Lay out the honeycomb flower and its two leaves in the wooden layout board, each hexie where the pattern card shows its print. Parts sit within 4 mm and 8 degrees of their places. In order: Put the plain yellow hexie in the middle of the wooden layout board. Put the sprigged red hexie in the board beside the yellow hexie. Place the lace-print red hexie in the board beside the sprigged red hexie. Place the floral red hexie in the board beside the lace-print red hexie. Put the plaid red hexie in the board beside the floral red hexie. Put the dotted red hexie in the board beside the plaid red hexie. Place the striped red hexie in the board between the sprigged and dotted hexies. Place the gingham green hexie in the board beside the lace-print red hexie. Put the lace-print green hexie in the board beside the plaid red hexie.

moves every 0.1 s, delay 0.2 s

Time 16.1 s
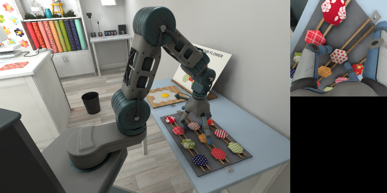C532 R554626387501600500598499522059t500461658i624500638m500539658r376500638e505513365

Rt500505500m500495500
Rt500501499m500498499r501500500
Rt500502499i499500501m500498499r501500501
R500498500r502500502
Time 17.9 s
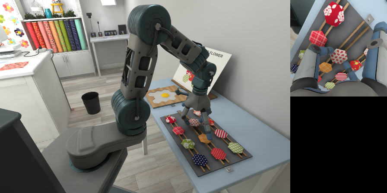C532 R553620390501600500598499522048t500467657i622500640m500534657r379500640e500511366

R488497555500499500500
R487499556500498500500
R487500555
R487500555500498500500
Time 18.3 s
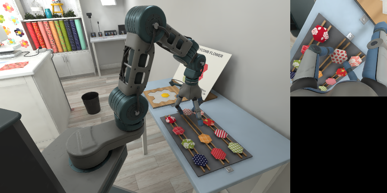C532 R549618408500600500597500523048t500467657i622500640m500534657r378500640e499512374

R487500555
R487500556501498500500
R487500555501498500500
R487500555500498500500
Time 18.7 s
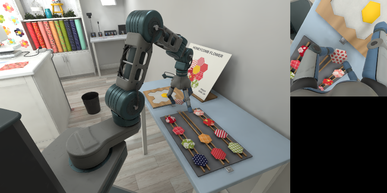C532 R542618434500600499597500525048t500467657i622500640m500534657r378500640e498517392

R487500555500498500500
R488501555
R489503551501498500500
R489506546
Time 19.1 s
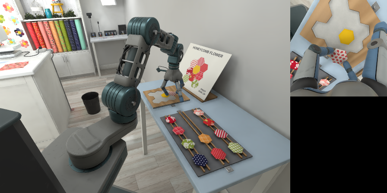C532 R536618458500600499596501528048t500467657i622500640m500534657r378500640e497524408

R492511534
R495516522501499499500
R499516511
R500513504
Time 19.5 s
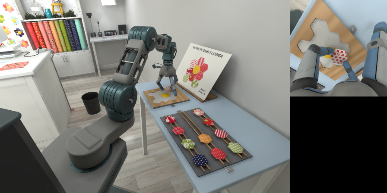C532 R531621475500600499596501530048t500467657i622500640m500534657r378500640e496532419

hold
R500502500
Rm500499500
hold
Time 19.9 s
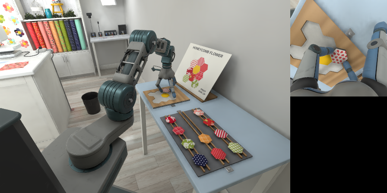C532 R531626477500600500595500530048t500467657i622500640m500533657r378500640e496534420

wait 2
Rm500499500
Rt500499500m500501500
Rt500496500m500503500
hold
Rm500503500
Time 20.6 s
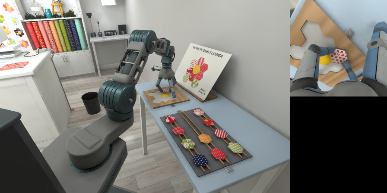C532 R531626477500600500595500530049t500466657i622500640m500534657r378500640e496534420

hold
hold
hold
R500490497t500499500m500502500
R499481492500501500500
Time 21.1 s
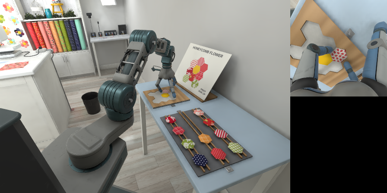C532 R531626477500600500595500530055t500463657i622500640m500537657r378500640e496534420

R498479477500503500500t500498500i501500499r499500499
R497483461500503501500r498500498e497473467
R497490451500503501500e497473461
R497496447500504500500i501500499e495476462
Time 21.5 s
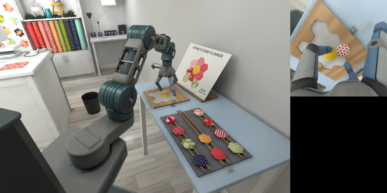C532 R530618468500600500596500528058t500461657i623500639m500538657r378500640e495525411

R496499447499504500500i501500499r499500499e493479463
R496499447499504501500e493482464
R497500447499505501500e493484465
R496500448499505500500
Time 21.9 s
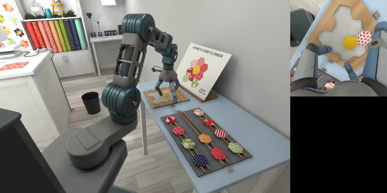C532 R530617445500600501598500522059t500461657i623500639m500539657r376500638e492516395

R496500447499505500500
R497500447499504501500
R497500448499504501500
R497500450500504500500
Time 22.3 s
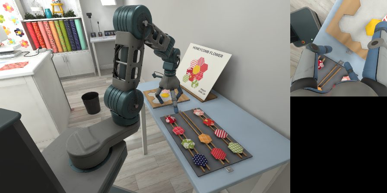C532 R529617423500600500599500515059t500461657i624500639m500539657r376500638e488511379

R496502456500503500500
R497504464499503501500
R499506477
R499507488
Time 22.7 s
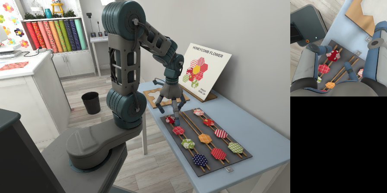C532 R528618404500600501599500510059t500461657i624500639m500539657r376500638e484509367

R500505495
hold
hold
hold
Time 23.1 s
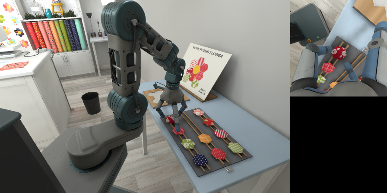C532 R528620400500600500600500510059t500461657i624500639m500539657r376500638e484509366

hold
R500505500
R500511500
R500513500
R500512500
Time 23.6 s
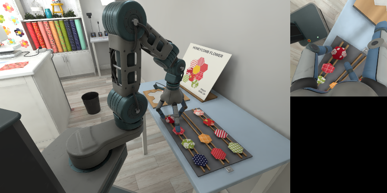C532 R528622400500600500600500510059t500461657i624500639m500539657r376500638e486509367

R500509500
R500506500
hold
hold
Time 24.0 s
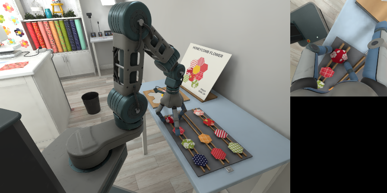C532 R528626400500600500600500510059t500461657i624500639m500539657r376500638e488509369

Rt500505500m500496500
hold
Rt500505500m500496500
Rt500505500m500496500
Rt500501500m500499500
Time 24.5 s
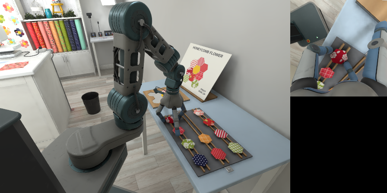C532 R528626400500600500600500510052t500465657i624500639m500536657r376500638e489509369

Rt500501500m500499500r501500501
Ri499500501r502500502
R500496500m500498500r503500503
R500492500
R500488500i499500501
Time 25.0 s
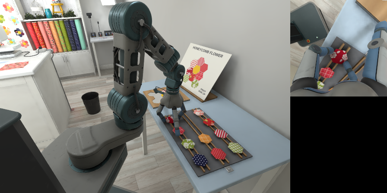C532 R528626400500600500600500510049t500467658i623500639m500534657r378500640e488509369

R500486500t500502499r500500499
R500491500m500498499r499500499
R500497500r500500499
Rt500501500r501500501
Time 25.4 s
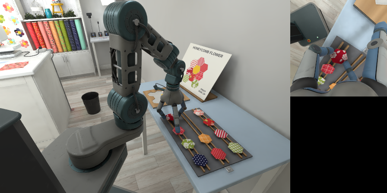C532 R528621400500600500600500510048t500467657i622500640m500534658r379500641e485509367

hold
R500499501
R499496510
R498493521500499500500
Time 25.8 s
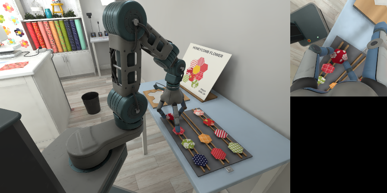C532 R528621401500600500600500510048t500467657i622500640m500534657r380500641e485509367

R496493536500497500500
R495494546500497500500
R494496552500497500500
R494498552500496499500
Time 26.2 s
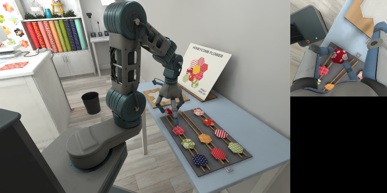C532 R526618414500600500599501513048t500467657i622500640m500534657r380500641e485509374

R495500552501496499500
R494500553501496500500
R494500553500495500500
R495500553501495500500
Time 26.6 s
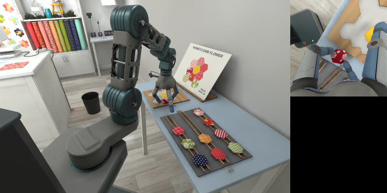C532 R523618437500600499598500518048t500467657i622500640m500534657r380500642e487512389

R495500552501495500500
R495501551501496500500
R495504547501496499500
R495507541501496499500
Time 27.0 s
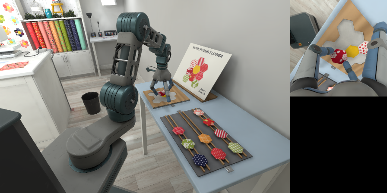C532 R520618459500600499597501525048t500467657i622500640m500534657r380500642e488519405

R497512529501497500500
R498516519501498500500
R501515508
R501511502500499500500
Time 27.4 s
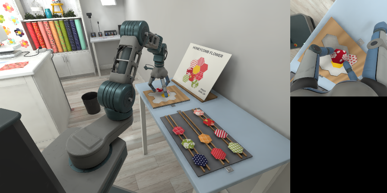C532 R518623473500600500596500529048t500467657i622500640m500534657r380500642e489526415

R500506500
R500502500
hold
hold
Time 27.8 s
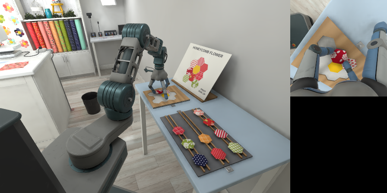C532 R519626473500600499595500530047t500467657i622500640m500534657r380500642e490527417

hold
Rt500501500m500499500
Rt500501500m500501500
Rt500498500m500502500
Rt500496500m500504500
hold
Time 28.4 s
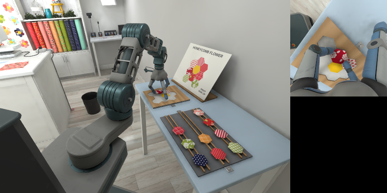C532 R519626473500600500595500530049t500467658i622500640m500534657r380500642e490527417

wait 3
Rm500501500
hold
Rm500501500
hold
hold
R501489497t500498500m500502500
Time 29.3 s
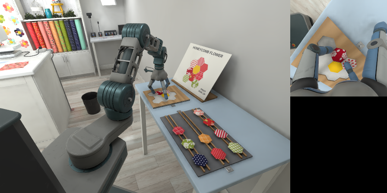C532 R519626473500600500595500530055t500463658i622500640m500538657r380500642e490527417

R505478492500499500500
R516478477501497500500i501500499m500501500r498500499
R526485462500497500500r497500498e512486469
R532492453500497500500i502500498r497500497
